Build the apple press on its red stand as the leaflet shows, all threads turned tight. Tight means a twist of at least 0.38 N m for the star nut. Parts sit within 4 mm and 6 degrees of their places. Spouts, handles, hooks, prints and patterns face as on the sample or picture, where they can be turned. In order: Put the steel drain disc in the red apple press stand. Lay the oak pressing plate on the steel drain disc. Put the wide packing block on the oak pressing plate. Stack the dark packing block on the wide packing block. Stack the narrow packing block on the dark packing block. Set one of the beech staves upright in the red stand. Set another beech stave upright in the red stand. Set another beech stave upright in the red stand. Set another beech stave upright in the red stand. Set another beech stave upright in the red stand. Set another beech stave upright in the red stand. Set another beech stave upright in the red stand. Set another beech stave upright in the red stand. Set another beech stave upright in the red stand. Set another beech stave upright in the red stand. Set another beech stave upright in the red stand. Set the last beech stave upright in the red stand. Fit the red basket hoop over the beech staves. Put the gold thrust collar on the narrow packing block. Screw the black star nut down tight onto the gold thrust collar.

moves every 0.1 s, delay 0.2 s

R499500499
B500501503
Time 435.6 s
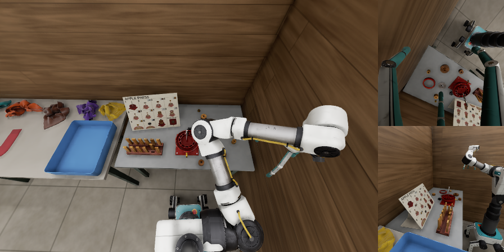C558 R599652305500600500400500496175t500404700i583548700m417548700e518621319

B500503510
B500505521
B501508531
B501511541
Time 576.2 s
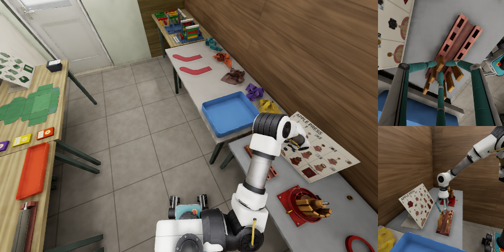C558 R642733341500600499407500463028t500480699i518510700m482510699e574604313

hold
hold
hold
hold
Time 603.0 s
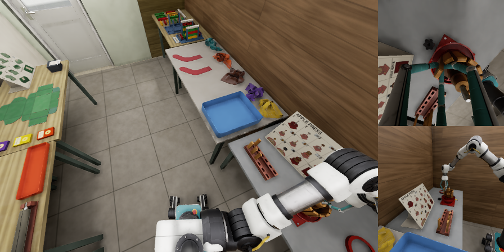C558 R695719264500600499408500461006t500487699i505506697m495506698e616597275

R499501499t500512497i494492497m508491496
R499503499
R499505499t500512496
R499507499
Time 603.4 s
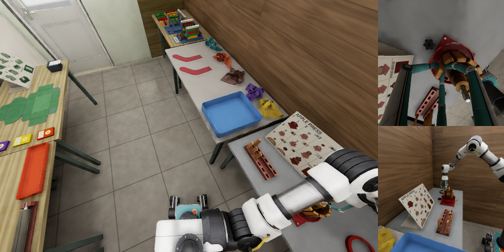C558 R695719264500600499408500461006t500487699i505506697m495506698e616597275

R499507499
R499506498501501500500t500513495i492492495m509491495
Rt500515495i490490495m511490494
Rt500517494i488489494m513488493
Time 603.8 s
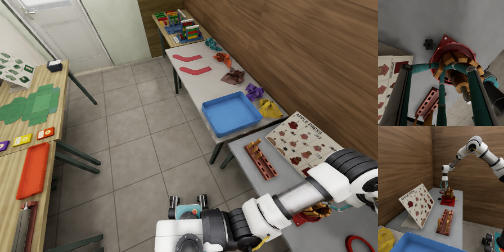C558 R695720265500600500408500461006t500487699i505506697m495506698e617598275

R498504498500500500500i488489494
hold
Rm514488493
R499501498
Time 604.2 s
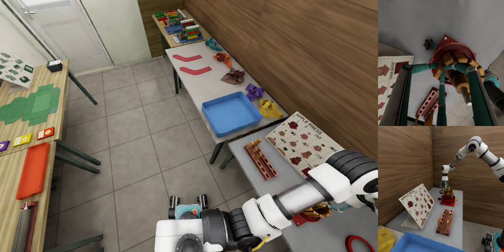C558 R695720265500600500408500462006t500488699i504507697m496507697e617598275

hold
hold
R499501499
hold
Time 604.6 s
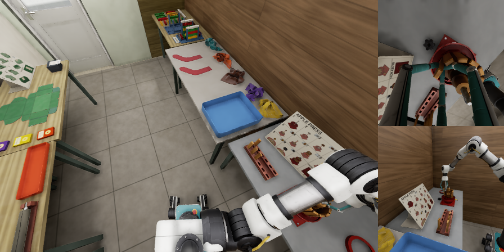C558 R695720265500600500408500462006t500488699i504507697m496507697e617598275

hold
R498500498500500498500
R497498498501500496500
R496498499502500494500
R495498499502499493500t500511496i494492497m507492496e493493501
R496499499
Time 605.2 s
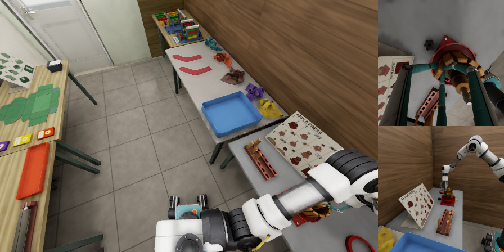C558 R695720264503600501408504462006t500488699i504507697m496507697e615596274

hold
hold
hold
hold
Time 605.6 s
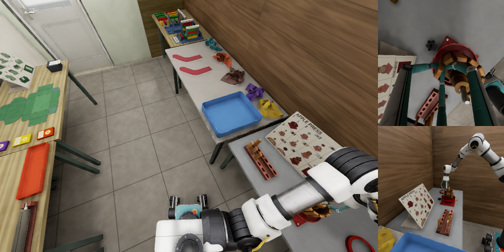C558 R695719265508600502408508461006t500487699i505507697m496507697e613594275

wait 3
R498500499
R497501500
R497502500
R498504500
R499505499
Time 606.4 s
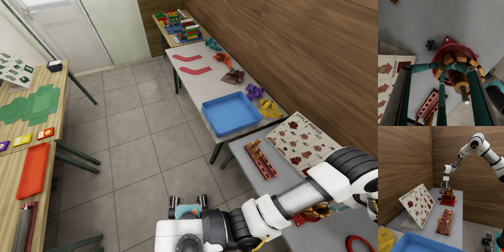C558 R694720265508600502408508461006t500487699i505507697m496507697e613594275

R499507499
R499507499
R499500499t500513496i492491496m510490496
Rt500514495i491491495m511490495
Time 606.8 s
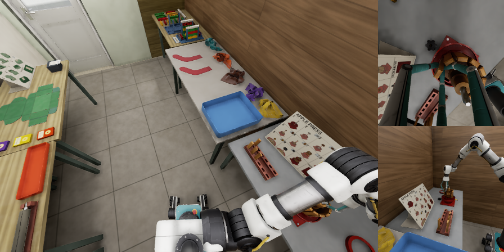C558 R694721265508600502408508461006t500487699i505507697m496507697e614594275

hold
hold
hold
hold
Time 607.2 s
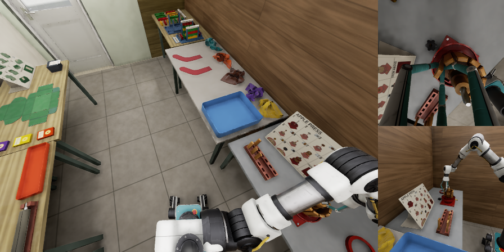C558 R694721265508600502408508461006t500487699i505507697m496507697e613594275

Rt500512497i494492497m507491496
R498500499
R497500499
R497502499500501499500t500512496
R497504499
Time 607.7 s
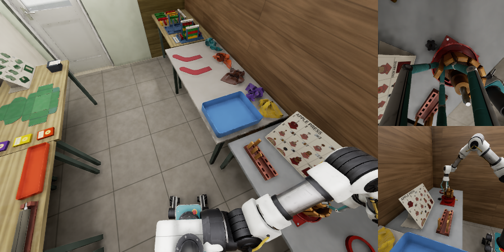C558 R694721265508600502408508461006t500487699i505507697m496507697e613594275

R497505499500501498500
R497506499
R497506499500500498500
R498506499
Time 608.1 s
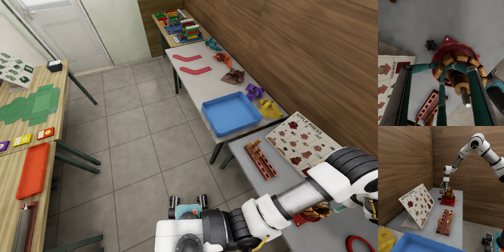C558 R693722265509600502408509462006t500487699i505507697m496507697e613594275

R498506499
R499506499
R499506499
R499506499
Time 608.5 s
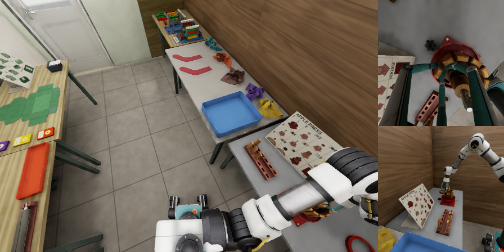C558 R693724265510599502408510462006t500487699i505507697m496507697e613594274

R499506499
R499506499
hold
hold
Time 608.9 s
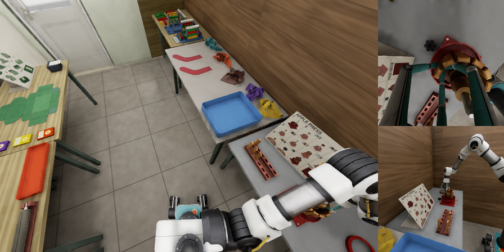C558 R693726265510599502408510462006t500487699i505507697m496507697e614594274

R498501499
hold
hold
hold
R499500499t500506498i497496498m504496498
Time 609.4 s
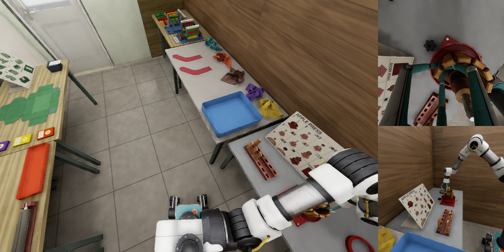C558 R693726265510599502408510462006t500487699i505507697m496507697e614595274

Rt500501500i500500501m500500501
R499499499t500499500i501500500m499500500
R499497499t500498500i501501500m498501500
R499487499501500501500i502501499m498501499
R499475499501500502500t500498500i503501500m498501500
R498462502t500495500i508502501m492503501
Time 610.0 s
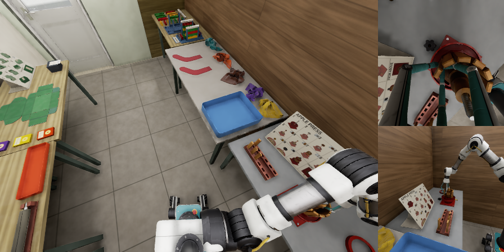C558 R693726265510599502408510462011t500485699i506508698m494508698e614594274

R497456508i508502502m491502502
R492461520499499501500i507502501m492501501
R486471532499499502500i504501501m495500501
R475485544
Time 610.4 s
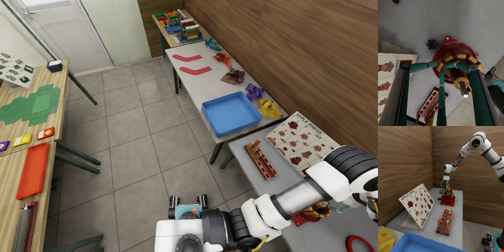C558 R693716266509600502408509462022t500480699i513510698m488510699e610591276

R465495552500500502500
R456503553500500502500i501500500
R451507552500500503500
R449510550
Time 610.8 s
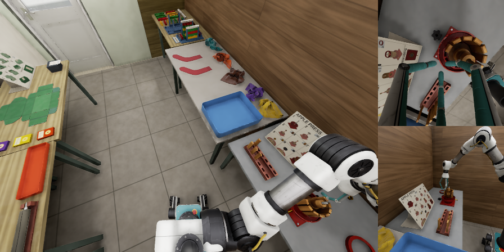C558 R686708279507600501408507461027t500480699i517510699m483510699e600589284

R448512549500500503500
R448513548
R448513548500500503500
R448514547
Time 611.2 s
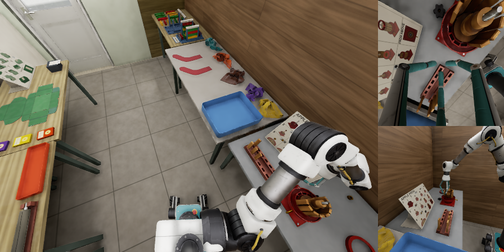C558 R670711296505600501408504461027t500480699i517511699m483510699e588588293

R447514547500501502500
R447515547500501502500
R447516547
R448519547
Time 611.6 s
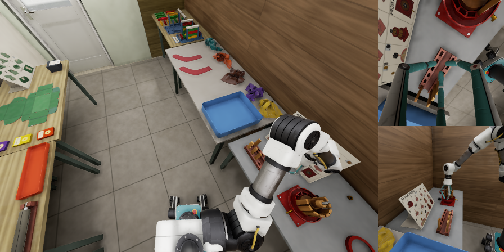C558 R650716314502600500408502462027t500480699i517511699m483510699e573589302

R451522544
R459525536
R470527526
R483529514e506514510
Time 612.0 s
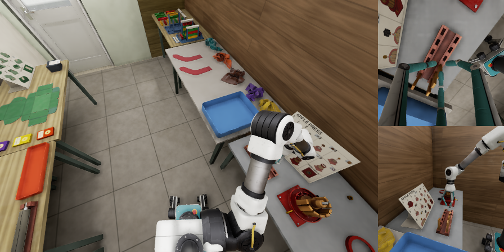C558 R636721328501600500407501462027t500480699i517511699m483510699e564592307

R492530506
R498525501
R499518499
R499510499
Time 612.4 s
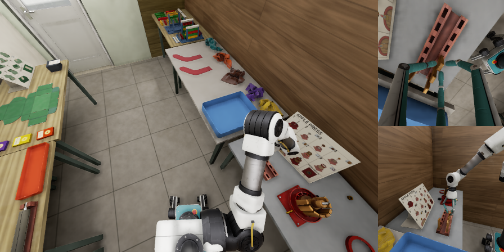C558 R628732335501600500407501462027t500480699i517510699m483510699e564597311

hold
hold
hold
hold
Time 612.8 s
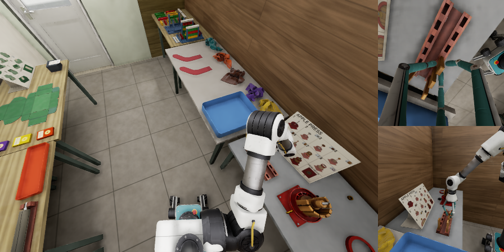C558 R628736335501600500408501462027t500480699i517510699m483510699e565598312

hold
hold
Rt500503500i498499500m502499500
Rt500505500i497498500m504497500
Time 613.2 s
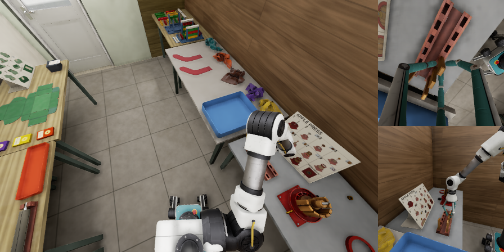C558 R628736335501600500408501462027t500480699i517510699m483510699e565598312

Rt500505500i497498500
Rt500505500i497498500m504497500
Rt500505500i497498500m504498500
Rt500505500i497498500m505498500
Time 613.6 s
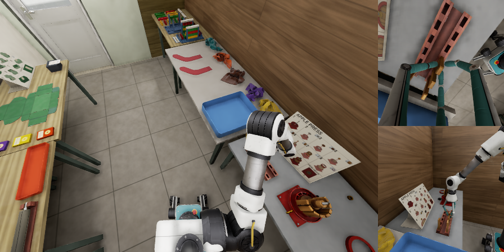C558 R628736335501600500408501462019t500485699i515509699m486508700e565598312

Rt500501500i500499500m502499500
Rt500507497i492495497m507494496
Rt500513494i485490493m514489493
Rt500518493i480487491m518487491
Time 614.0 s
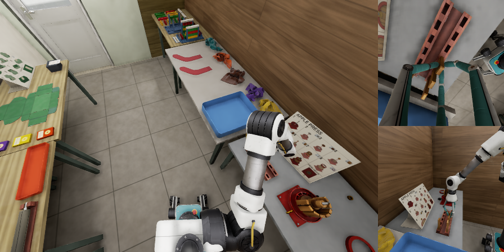C558 R628735335501600500408501462015t500486700i513508700m489508700e565598312

R499499499i488489494m514487493
R499490499t500518493i492489496m510487494
R499477499t500517494i493488496m510486494
R499459499m509485494
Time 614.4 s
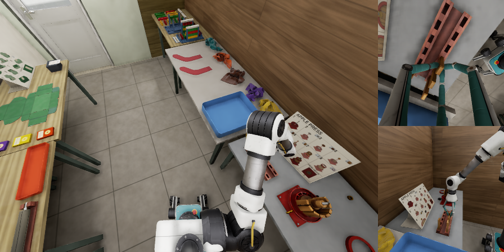C558 R628736335501600500408501462006t500487699i505506696m495506697e565598312

R499444498500500501500
R499437499i494487496m508484495
R498439498
R499451498
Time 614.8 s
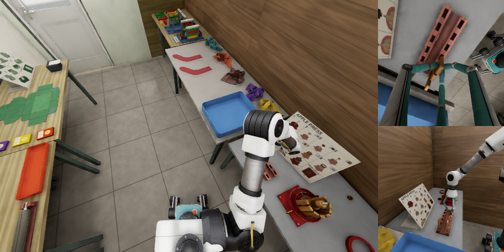C558 R628722335500600500408501462006t500487699i505506697m495506697e557591307

R499465499i495487496m507484494
R499480499
Rt500519493i496487496m506484494
Rt500518494i487491494m514490493
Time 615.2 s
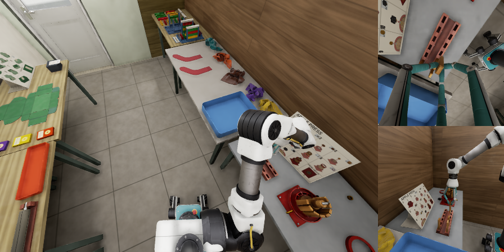C558 R628706335500600500407500462006t500486699i505505697m495505698e552587304

hold
hold
R508500491500498500500
R517501481500496499500i488489494m513487493
